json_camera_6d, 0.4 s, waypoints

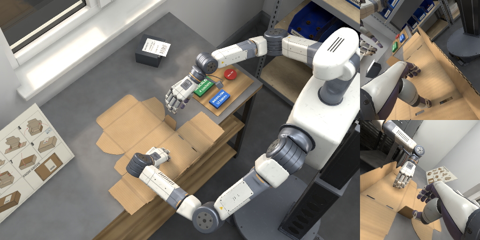R -6 -47 1867, -26 66 71, -68 39 -62, 34, tips 15 22 124, 21 71 125, 4 71 125, -12 72 121, -27 73 109. L -88 191 1869, -9 42 90, -69 63 -36, 83, tips 15 2 125, 21 -98 125, 4 -94 125, -12 -96 122, -27 -95 107. Base. Camera 2538, 1 -49 -87
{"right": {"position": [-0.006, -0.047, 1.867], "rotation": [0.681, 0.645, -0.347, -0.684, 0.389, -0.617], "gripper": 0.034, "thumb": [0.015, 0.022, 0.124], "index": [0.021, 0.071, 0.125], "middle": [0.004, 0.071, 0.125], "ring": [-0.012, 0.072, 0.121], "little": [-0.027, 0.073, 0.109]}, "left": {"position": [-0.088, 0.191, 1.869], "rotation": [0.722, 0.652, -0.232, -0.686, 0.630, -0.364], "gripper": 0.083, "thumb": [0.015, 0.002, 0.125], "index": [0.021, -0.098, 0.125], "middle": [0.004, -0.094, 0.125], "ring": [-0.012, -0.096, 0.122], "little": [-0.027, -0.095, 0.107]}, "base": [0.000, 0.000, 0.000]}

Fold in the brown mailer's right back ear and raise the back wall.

{"right": {"position": [-0.005, -0.052, 1.864], "rotation": [0.681, 0.641, -0.355, -0.674, 0.359, -0.646], "gripper": 0.034, "thumb": [0.015, 0.022, 0.124], "index": [0.021, 0.071, 0.125], "middle": [0.004, 0.071, 0.125], "ring": [-0.012, 0.072, 0.121], "little": [-0.027, 0.073, 0.109]}, "left": {"position": [-0.087, 0.198, 1.879], "rotation": [0.723, 0.649, -0.237, -0.685, 0.631, -0.364], "gripper": 0.068, "thumb": [0.016, -0.005, 0.126], "index": [0.021, -0.092, 0.126], "middle": [0.004, -0.094, 0.126], "ring": [-0.013, -0.096, 0.122], "little": [-0.028, -0.097, 0.107]}, "base": [0.000, 0.000, 0.000]}
